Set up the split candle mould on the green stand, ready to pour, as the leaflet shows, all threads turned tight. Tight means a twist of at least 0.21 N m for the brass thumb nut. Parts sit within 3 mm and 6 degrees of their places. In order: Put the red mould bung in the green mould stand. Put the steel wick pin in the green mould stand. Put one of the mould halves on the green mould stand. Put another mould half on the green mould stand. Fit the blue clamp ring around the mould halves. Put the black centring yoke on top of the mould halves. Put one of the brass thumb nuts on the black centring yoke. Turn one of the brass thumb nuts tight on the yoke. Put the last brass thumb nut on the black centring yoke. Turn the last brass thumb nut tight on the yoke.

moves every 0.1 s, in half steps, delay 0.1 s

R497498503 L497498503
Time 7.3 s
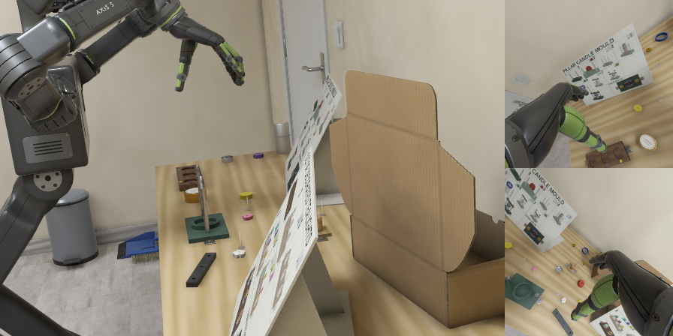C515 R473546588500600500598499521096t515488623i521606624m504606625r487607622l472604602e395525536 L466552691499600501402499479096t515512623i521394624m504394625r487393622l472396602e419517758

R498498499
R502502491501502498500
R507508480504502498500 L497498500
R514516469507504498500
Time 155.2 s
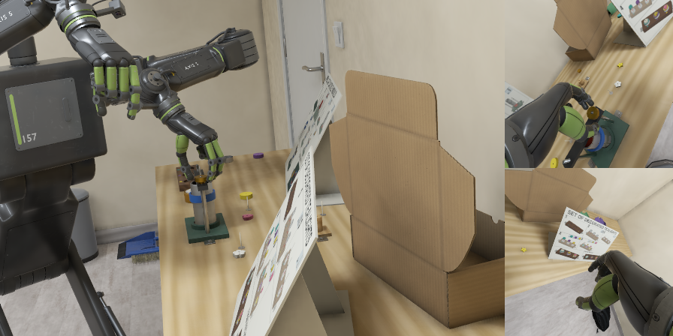C515 R438546527492600494577502437039t515510625i515583625m506544574r490541566l478539559e352527540 L462598603500600499404500529036t515479624i524428625m506428625r490460566l478461560e486538668

L500498500503390500500t500496500i500505500m500504500e450422411
L499498502503392503500i500505500m500504500e450436429
L497496500502424501500t500496500i500505500m500504500
L500496500500468500500t500497500i500505500m500504500
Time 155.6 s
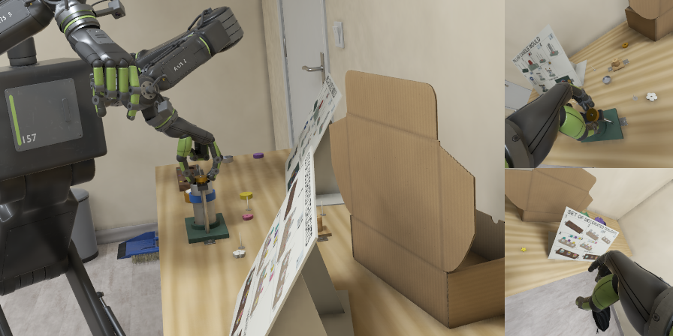C515 R438547527492600495577502437039t515510625i515583625m506544574r490541566l478539559e352527540 L462599602500600500414500449029t515476624i524432626m506431625r490460566l478461560e477523649

L500498503t500497500i500505500m500504500
Lt500501500i500506500m500504500
Li500504500m500504500
Li500500499m500504500
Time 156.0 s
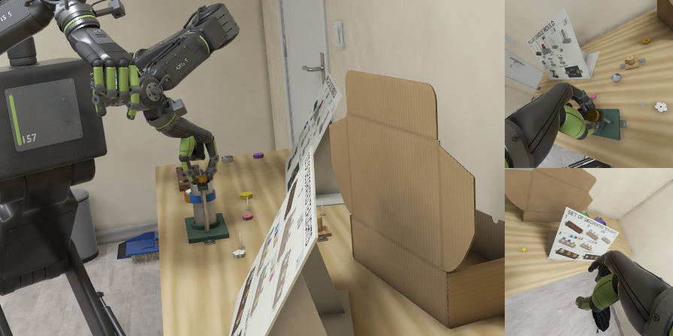C515 R438546527493600495577502437039t515510625i515583625m506544574r490541566l478539559e352527540 L462598602500600500422500437023t515475624i524437626m506436625r490460566l478461560e476522647

L497498500500514500500m500504500e499492502
L497498500500554500500m500504500
L497498500500592500500t501495499i499504499m500501499l501500499
L500498500500606500500t501490498i499507499m500503498r500500497l501499498e520496568
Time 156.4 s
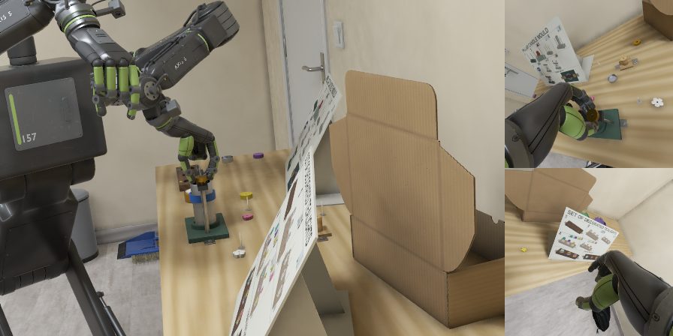C515 R438546527493600495577502437039t515510625i515583625m506544574r490541566l478539559e352527540 L462598602500600500412500453023t515476624i524436625m506440625r490460566l478461560e476521649

L498498499498608499500t501486497i499509498m500505497l501500497
L497498500498608499500t501485496i499510497m499506497r500500497l501500497e526514600
L497498500500608500500t501484496i498511497m499507497r500500497l501500497
L497498500500606500500t502482495i498512496m499508497r500500497e517536619
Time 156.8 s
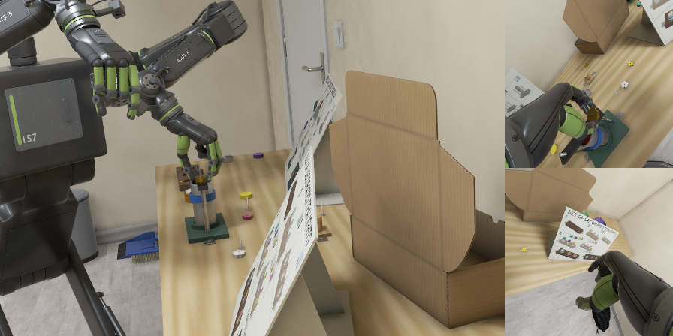C515 R438546527492600495577502437039t515510625i515583625m506544574r490541566l478539559e352527540 L463599602500600500405500532019t515473624i525437626m506440624r490460563l479461557e481522667

L496496502498600499500i497513496r500500497l500500498
L496496502498592499500m500507497r500499497l500500498
L495498503500584500500l500500498e496528568
L495498503502578501500
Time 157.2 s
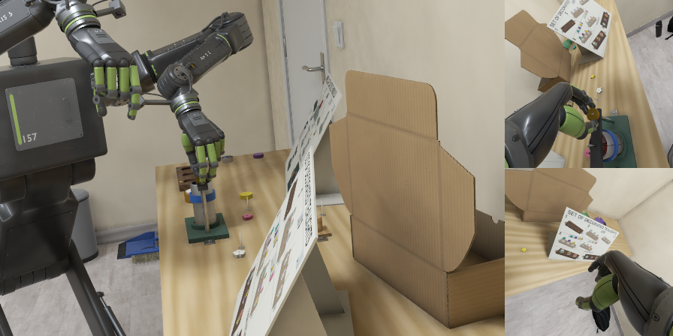C515 R438546527492600495577502437039t515510625i515583625m506544574r490541566l478539559e352527540 L463599602500600500454500589018t515472624i524436626m505441625r490460559l479461554e484530691

L495498503502572501500t501484495i498515495r500499498l500499498
L496498505499566502500e503534518
L496498505499566502500e507546504
L496498505502570501500r500499499l500499499e511542491
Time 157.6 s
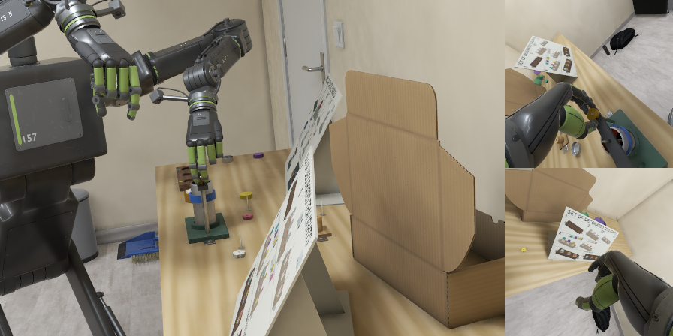C515 R438547527492600495577502437039t515510625i515583625m506544574r490541566l478539559e352527540 L462599601501600500508500600018t515471624i524436626m506440625r490459557l478460552e483535698

L497498503502574501500e513538477
L496498505502580501500e515542462
L498498506503592500500
L498498506504604501500
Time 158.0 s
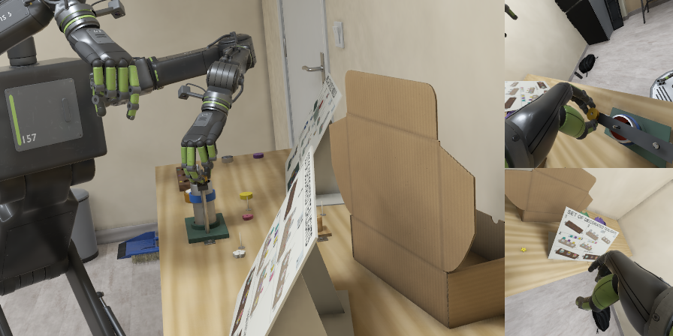C515 R438546527493600495577502437039t515510625i515583625m506544574r490541566l478539559e352527540 L462599601501600499560500580018t514471624i524436626m506440625r490458556l478459551e486544694

L498498506504608501500
L499500507503610500500
L499500507503610500500
L499498507503608500500t502491498i498509497m500506498e489498400
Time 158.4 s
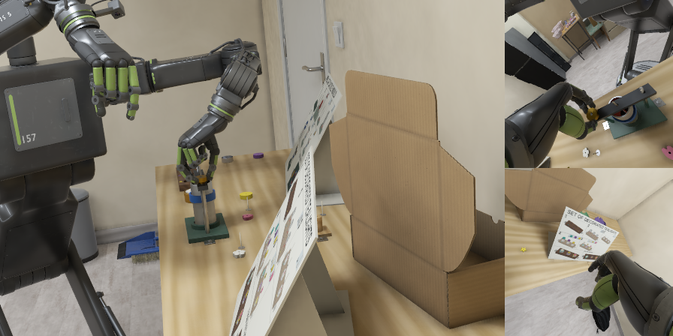C515 R438546527493600495577502437039t515510625i515583625m506544574r490541566l478539559e352527540 L462599601501600499599499512018t513471623i524436626m506439625r490458556l478459551e488547675

L499498507503608500500t501498500i500501500m500501500
L502498507504576498500t501501500i500498500m500498500
L502498504503490500500t501503500i500495500m500496500e500496500
L502500504503420500500t501507500i500490500m500490500r500501501l500501501
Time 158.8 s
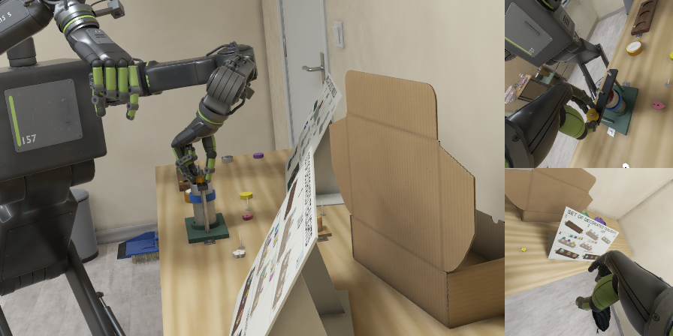C515 R438546527493600495577502437039t515510625i515583625m506544574r490541566l478539559e352527540 L462598601500600499582499443021t513473624i524435626m505438625r490458556l478459551e486547658

L502498504502394501500t501508500i500491500m501489500r500503503l501502503
L499496502500390503500t501503500i500496499r500501506l501501505e509502593
L497494500500390503500m501497500r500501505
L496496499500390503500m500501500l500500502
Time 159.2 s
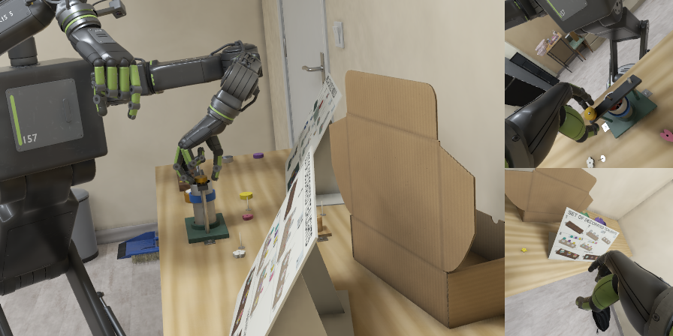C515 R438546527492600494577502437039t515510625i515583625m506544574r490541566l478539559e352527540 L463599602501600500600499508038t514480624i524426626m506427625r490460559l479461554e488547674

L496496499500392503500r500500502l500500502
L496494502500398503500r500500502e488488574
L496496502499410504500r500500502l500500502
L496496499497418503500r500500502l500500502
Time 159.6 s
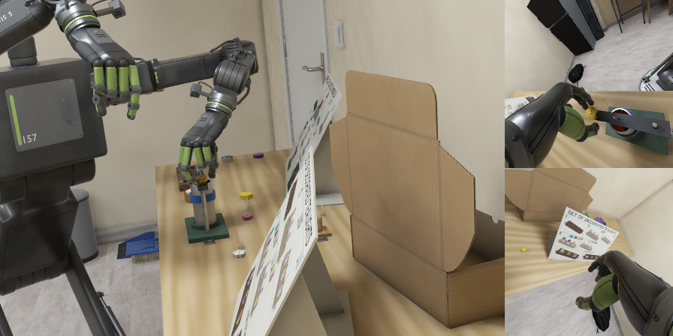C515 R438546527492600495577502437039t515510625i515583625m506544574r490541566l478539559e352527540 L463599602501600501563499577036t514479624i524427625m506428625r490460563l478460557e486546693

L496498499499422502500r500500502
L497498500502424501500
L496498502502422501500l501500501
L497498500500420500500
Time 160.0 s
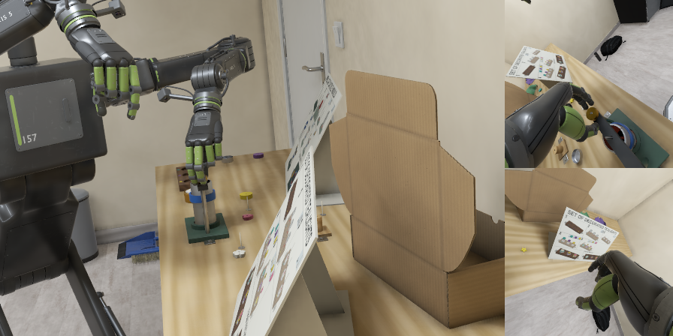C515 R438546527492600494577502437039t515510625i515583625m506544574r490541566l478539559e352527540 L462599602499600501508499600036t514479624i524427625m506428625r490460566l478461559e484545699

L498496499500416500500
L498496499500412500500
L497498500500404500500
L497500500500394500500e505476382
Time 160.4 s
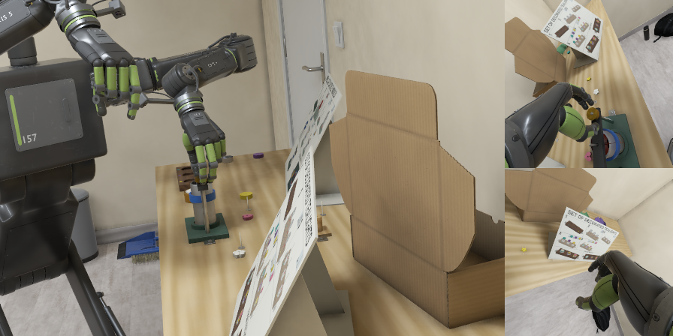C515 R438546527492600494577502437039t515510625i515583625m506544574r490541566l478539559e352527540 L462599602499600500448499585036t514479624i524427625m506428625r490460566l479461559e486543691

L497500500503390500500
L496498499503392500500e486476373
L494498500503392500500e473452386
L496498502504390501500t501496500i499504500m500505500e458426399
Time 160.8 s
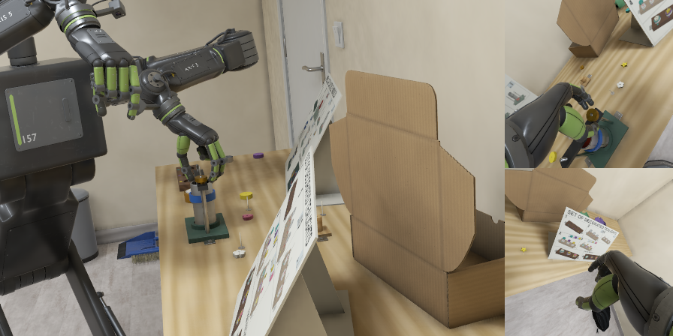C515 R438547527492600495577502437039t515510625i515583625m506544574r490541566l478539559e352527540 L462599602499600499402499521036t514479624i524427625m506428625r490460566l479461560e486538666

L497498503504392501500e449418415
L497496503503400500500m500505500e448428432
L497496500503440500500t500497501i500503501m500505500e466458462
L497496500502480501500t500502500i500503500m500505500
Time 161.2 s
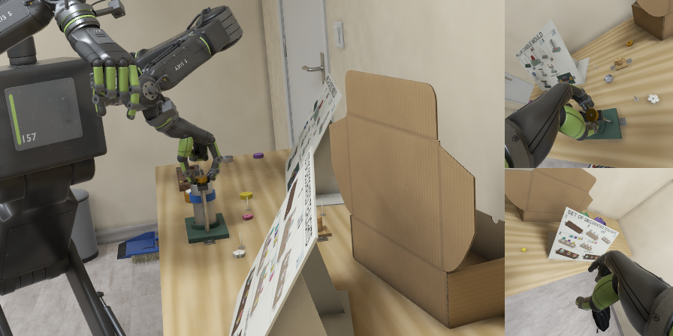C515 R438546527493600494577502437039t515510625i515583625m506544574r490541566l478539559e352527540 L462599602500600500417500445029t515475624i523431625m506433625r490460566l479461560e476522648

Lt500503500i500504500m500505500
L500498503i500505500m500500499
Lm500499499
Li500505500m500499500
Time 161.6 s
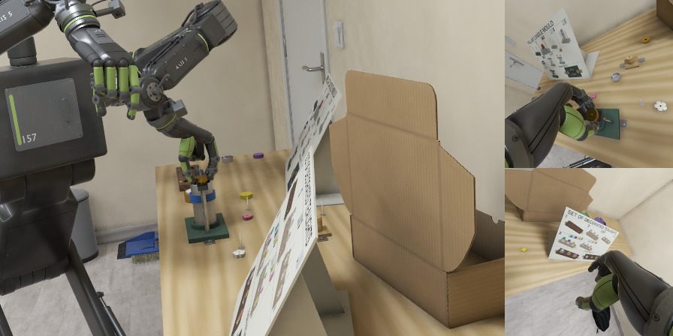C515 R438546527492600495577502437039t515510625i515583625m506544574r490541566l478539559e352527540 L462599602499600500422500438026t515477624i523435625m506437626r490460566l479461560e475521646

Li500506499
Lt501494499i500503499m500502499
Lt501486498i499506498m500505498r500500498l500500498
L497498500498514499500t502480495i498509496m500508496r500500497
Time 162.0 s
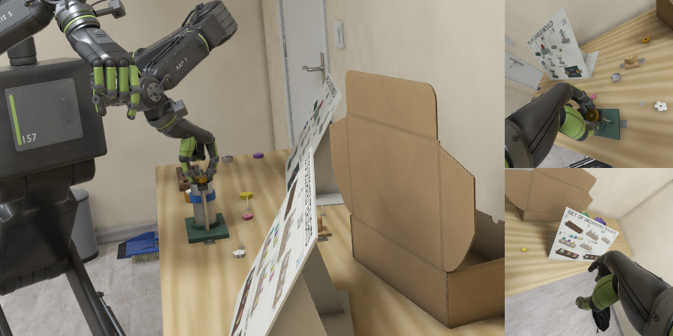C515 R438546527492600495577502437039t515510625i515583625m506544574r490541566l478539559e352527540 L462599602499600500422500438023t515475624i524438625m506437625r490460566l479461559e475521647

L497498500498554499500t501486497i499508498m500506498l500500497
L497498503500592500500t500488497r500500497e514490547
L497496503500606500500m500506498r500500497l501500498
L497498503498606499500t500486496i498510497m499507498r500500497l501499498
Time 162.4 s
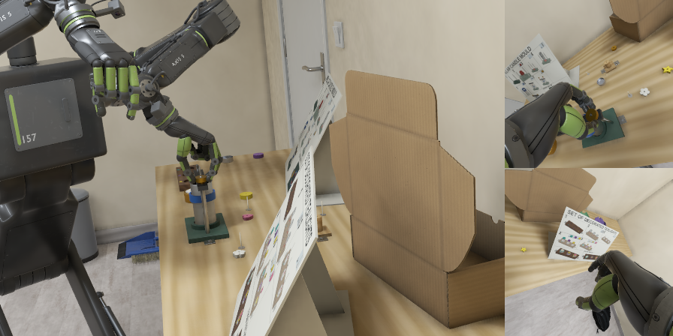C515 R438546527493600495577502437039t515510625i515583625m506544574r490541566l478539559e352527540 L462599602499600500402499482020t516473624i524438626m506437624r491460562l479460556e477520652

L497498503498608499500t500484495i498511496m499508497r500500497l500499498e525512599
L496498502501608498500t501482495i498511496m499509497l500500498e531536616
L497498503501606498500r499499497l500500498
L499496504498600499500t500483495l500500498
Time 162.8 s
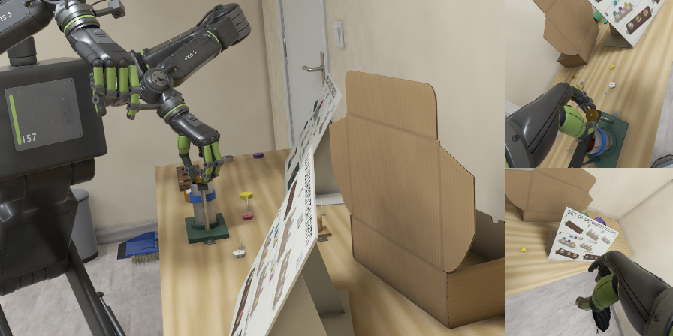C515 R438546527493600495577502437039t515510625i515583625m506544574r490541566l478539559e352527540 L462599601500600501420499560019t516472624i524439626m506438625r491460559l479460554e483524673

L499496504498590499500
L499498504500584500500
L499498504500578500500t499484495i497513496r500499499l500499499
L499498504499572502500
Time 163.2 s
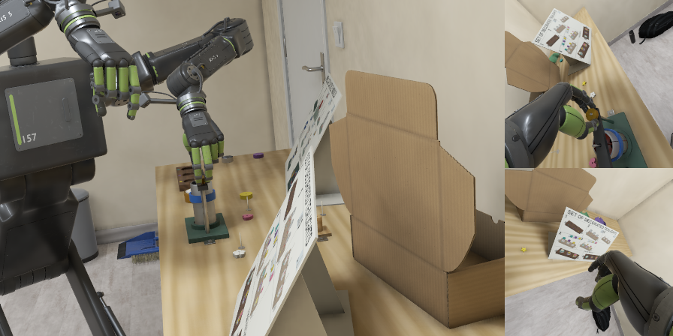C515 R438546527493600495577502437039t515510625i515583625m506544574r490541566l478539559e352527540 L462599602501600501476499597019t517471624i525438626m506437625r490459557l478460552e484533694

L499498504500568503500
L502498504502566501500r500498499e506530502
L502498504500570500500e509540492
L502498504500574500500e511540478
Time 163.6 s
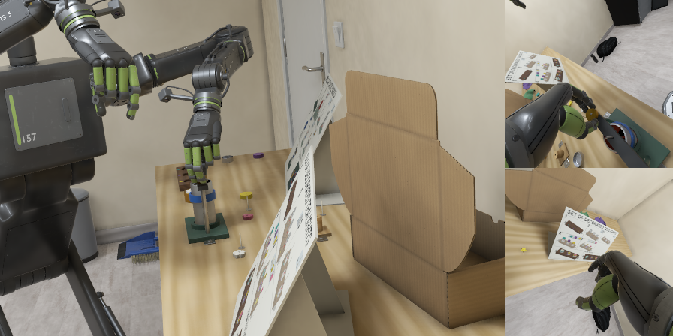C515 R438546527493600495577502437039t515510625i515583625m506544574r490541566l478539559e352527540 L462599602501600500528499596019t516471624i524437626m506437625r490458556l478459551e484538698

L502498504502578501500e513538464
L502498504502592501500
L502498504502604501500t498485495m500510495
L500498503503606500500
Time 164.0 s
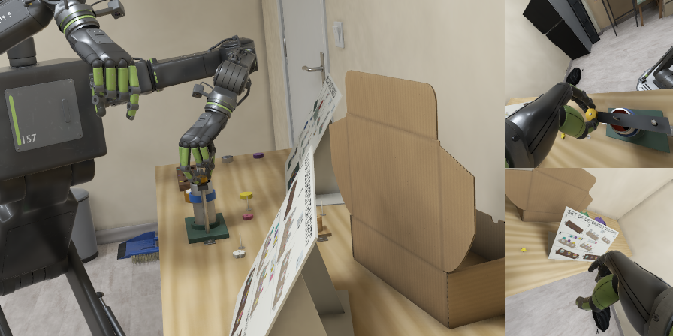C515 R438546527493600495577502437039t515510625i515583625m506544574r490541566l478539559e352527540 L462599602501600500581500559019t516471624i524437626m505437625r490457556l478459551e487545690

L500498503503608500500
L500498503503608500500e496500398
L502498501501608498500t500491498i499508498m500507498
L502498501501608498500t501498500i500501500m500501500e484494406
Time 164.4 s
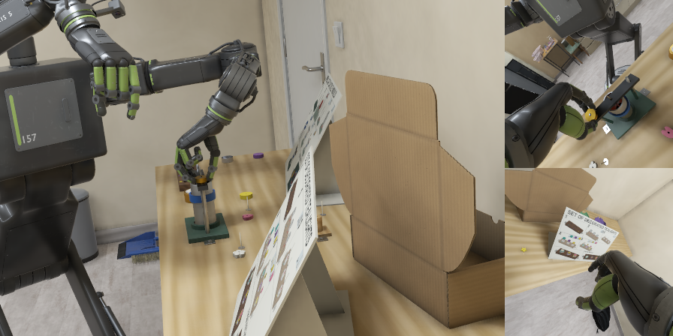C515 R438546527493600494577502437039t515510625i515583625m506544574r490541566l478539559e352527540 L462599602500600499598499481019t513471623i524439626m506437625r490457556l478459551e488546670

L502498501503574500500t501501500i500498500m500498500
L500498503503490500500t501503500i500496500m500496500
L499498502500420500500t500507500i500489500m500493500r500501501l500501501e512506559
L500498503500396500500t500507500i500489499m500492500r500501502l500501504
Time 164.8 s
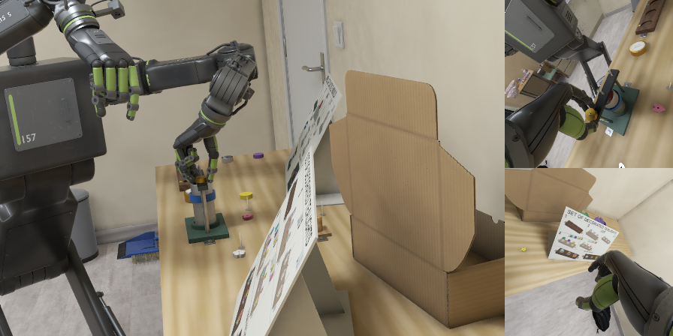C515 R438547526493600495577502437039t515510625i515583625m506544574r490541566l478539559e352527540 L462599602500600500591499459025t514474624i524435626m506433625r490457556l478459551e486546660

L497496503502392501500t500503500i500493499m501495500r500502506l500501503e507496592
L496496502500390503500i500499499m501499500r500501504l501501506
L497496500499392502500
L496496499499392502500t501500501r500500502l501501504
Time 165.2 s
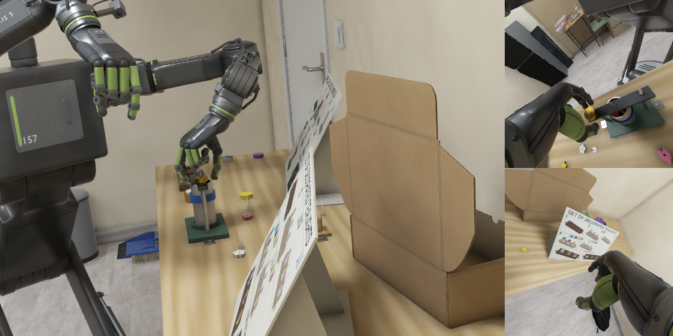C515 R438546527492600494577502437039t515510625i515583625m506544574r490541566l478539559e352528540 L463599602501600501592499538037t514479624i524426625m506427625r490459561l478460557e488546679

L496496499499398502500i500501500e489492573
L496496502499410502500r500500502
L496496499499418502500r500500502
L494498500499424502500r500500502
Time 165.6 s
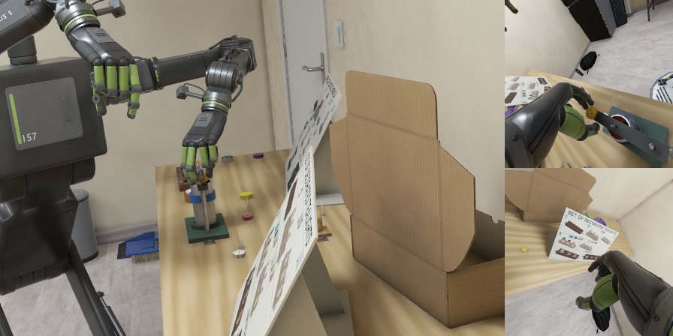C515 R438546527492600494577502437039t515510625i515583625m506544574r490541566l478539559e352527540 L462599602501600501543499590036t515479625i524427625m507428625r490459563l479461559e485545696

L496498502499426502500r500500502
L497498500500424500500r500500502
L497498500500422500500
L497496497500418500500
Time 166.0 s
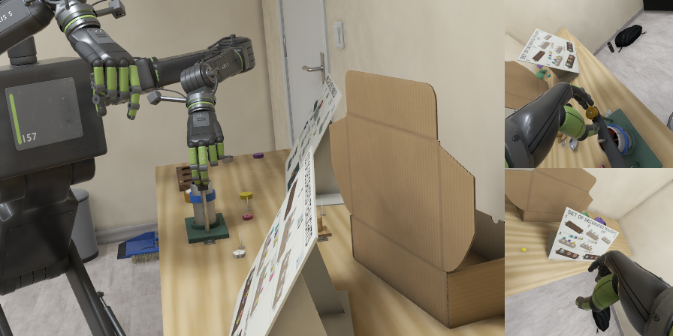C515 R438546527492600494577502437039t515510625i515583625m506544574r490541566l478539559e352527540 L462599602500600501487499599036t515479625i524428625m507428625r490459566l479461559e485545699

L497498497500412500500e513482437
L497498497500404500500
L497498500500396500500e504476384
L497498500500392500500
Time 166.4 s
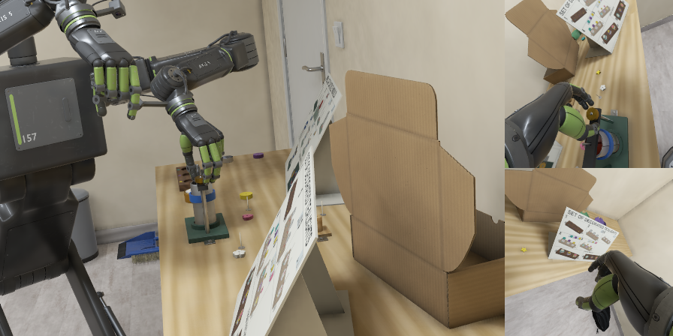C515 R438546527492600494577502437039t515510625i515583625m506544574r490541566l478539559e352527540 L462599602499600500427499568036t515479625i524428625m507428625r490459566l479461559e487542686

L497498500503392500500e488474377
L496498499504390501500e471452379
L496498502503390500500t500494500i500504500m500505500e458428396
L496498502503390500500e448418414
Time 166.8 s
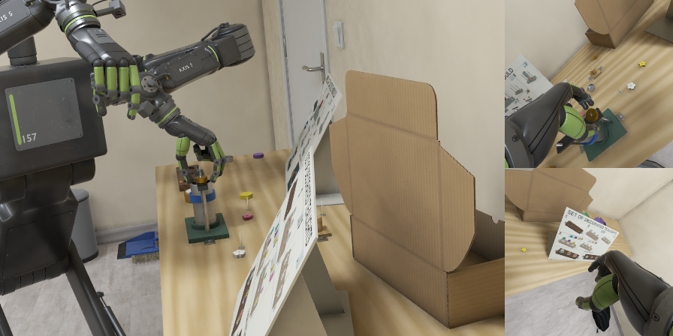C515 R438546527492600494577502437039t515510625i515583625m506544574r490541566l478539559e352527540 L462599602499600499400499492036t515479625i524428625m507428625r490459566l479461559e484535660

L499496502503398500500t500494500i500504500m500505500e452436434
L497494500502438501500t500495500i500504500m500505500
L499496502500478500500t500499499i500504500m500505500e489488488
Li500504500m500505500
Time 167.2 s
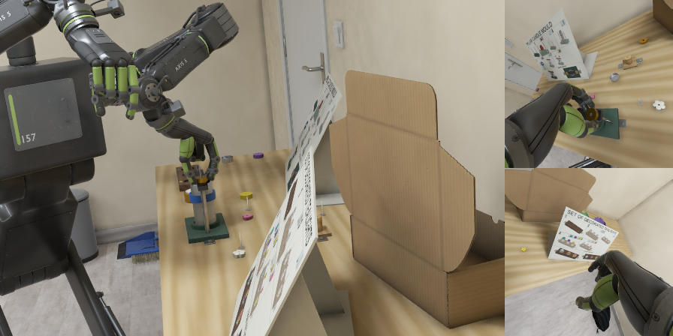C515 R438546527493600495577502437039t515510625i515583625m506544574r490541566l478539559e352527540 L462599602500600500421500438024t515473625i524433625m507435625r490459566l479461559e476522647

Li500504500m500506499
Li500504500m500500499
L497498500t500499500i500505500m500499500
L497498500500524500500i499500500m500501500
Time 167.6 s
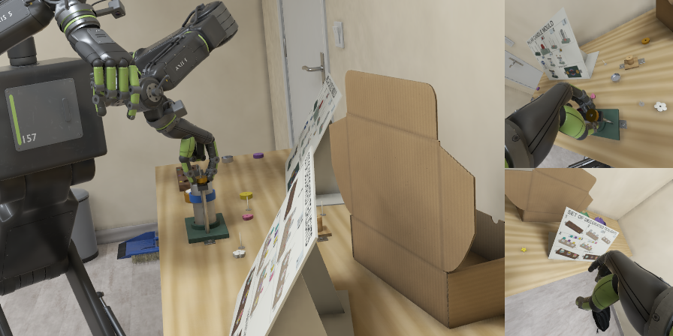C515 R438546527492600495577502437039t515510625i515583625m506544574r490541566l478539559e352527540 L462599602500600500422500438023t515475624i524437625m507437625r490459566l479461559e475521646

L497498500500568500500t501491499i499503499m499506499r500500499l500500499
L497498500500598500500t502485496i498507497m499509497r500500497l500500497
L499498502500608500500t501485496i499508497l501500497e522496572
L499498502500608500500t501484495i499509497m500508496r500500497
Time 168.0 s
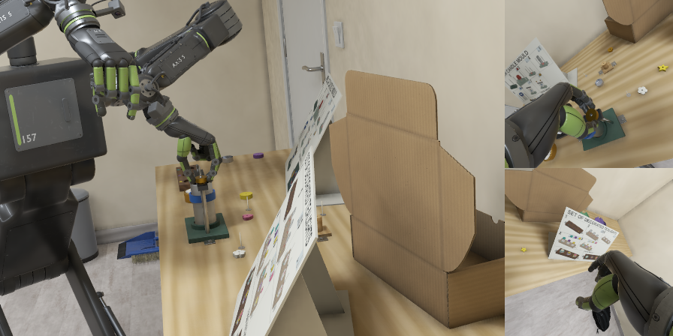C515 R438546527493600495577502437039t515510625i515583625m506544574r490541566l478539559e352527540 L462599602500600500401500487020t516473624i524437625m506439625r490459564l479461557e478521653

L496496502498608499500t500482495i499510497m500508496r500500497l501499497e527516606
L496496502498606499500m500509496e529542619
L497496503500604500500r500500497l500500498
L497496503498600499500i498511497r499500497l500500498
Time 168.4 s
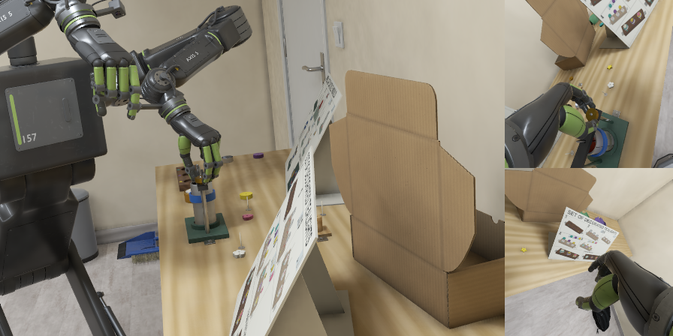C515 R438546527492600495577502437039t515510625i515583625m506544574r490541566l478539559e352527540 L462599602499600501423499564019t516471624i524437625m506439625r491459561l479460554e483525675

L497496503498590499500
L497498503500582500500t499484495i497512496r500499498l500499498
L497498503500576500500
L497498503499570502500
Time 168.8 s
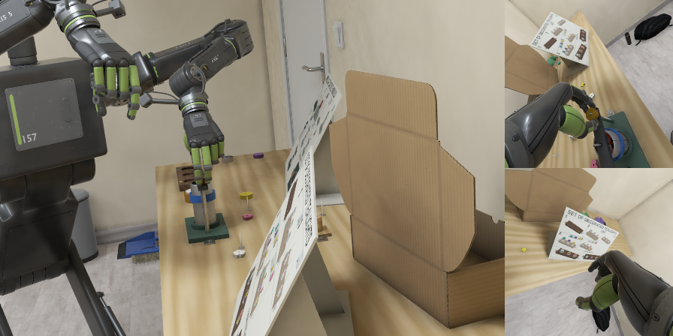C515 R438546527492600495577502437039t515510625i515583625m506544574r490541566l478539559e352527540 L462599602501600501480499598019t516471624i524436626m506438625r490459558l479460552e484534695

L499498504502566501500t498484495r499499499l500499499e502520513
L499498504502568501500e505526497
L500498503502570501500e509530487
L500496503502572501500m500511495r500499499e513538474
